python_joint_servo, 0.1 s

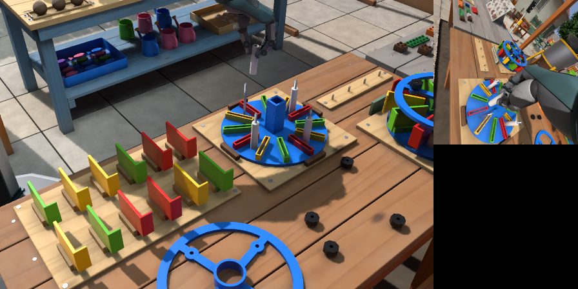R joints -6 61 63 19 0, 797 90 181, 0 0 -100, 99 10 0, 6, tips 15 36 125, 22 60 126, 4 56 125. Torso joints 724. Base. Camera 956 -841 680, -20 75 -64, 97 26 0
arm.servo_j([-0.101, 1.058, 1.100, 0.336, 0.000])
arm.gripper.move(0.006)
arm.move_thumb(0.015, 0.036, 0.125)
arm.move_index(0.022, 0.060, 0.126)
arm.move_middle(0.004, 0.056, 0.125)
torso.move(0.724)
base.move(0.000, 0.000, 0.000)

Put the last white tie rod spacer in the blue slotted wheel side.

arm.servo_j([-0.101, 1.062, 1.094, 0.339, 0.000])
arm.gripper.move(0.000)
arm.move_thumb(0.016, 0.046, 0.121)
arm.move_index(0.021, 0.052, 0.123)
arm.move_middle(0.004, 0.052, 0.124)
base.move(-0.004, 0.000, -0.009)
